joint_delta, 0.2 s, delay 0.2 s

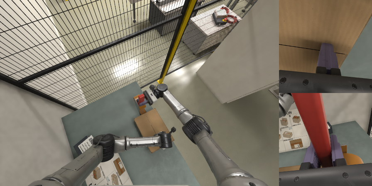R joints 31 9 -46 47 120 -92 69, 433 -3 1119, -48 88 1, 88 48 -3, 22. L joints 21 -5 -91 75 22 -80 26, 202 -142 976, 0 0 -100, -87 -49 0, 0. Torso joints 721. Base. Head 0 69. Camera 216 0 1844, 36 0 -93, 0 -100 0

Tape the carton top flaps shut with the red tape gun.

R470541509614500525540478 L499500499492499507499501 B500500500
